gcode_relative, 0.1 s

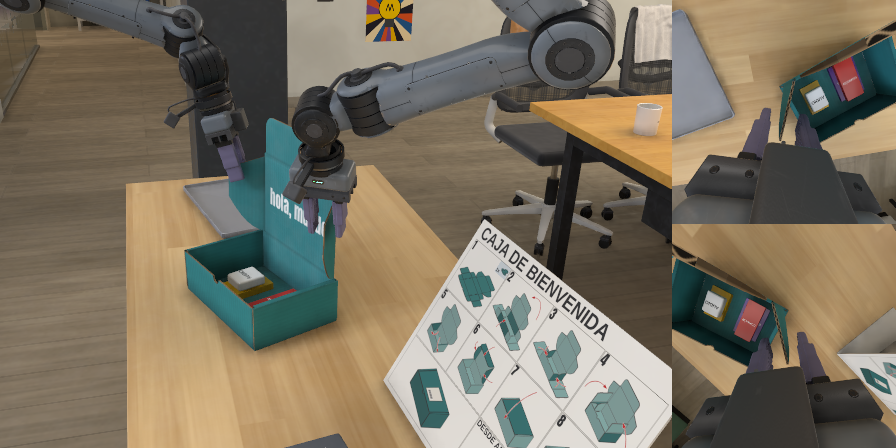R 198 -122 209, 28 7 -96, 18 -98 -2, 36. L 339 143 210, 9 -27 -96, -92 -39 2, 36. Base. Camera -766 -605 706, 82 40 -42, 44 -90 2

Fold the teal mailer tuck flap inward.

T1 G91 G1 X-3.2 Y-2.4 Z12.9 A0.0 B0.0 C0.7 S35.5
T2 G91 G1 X0.4 Y3.7 Z11.9 A0.0 B0.0 C-0.8 S35.5
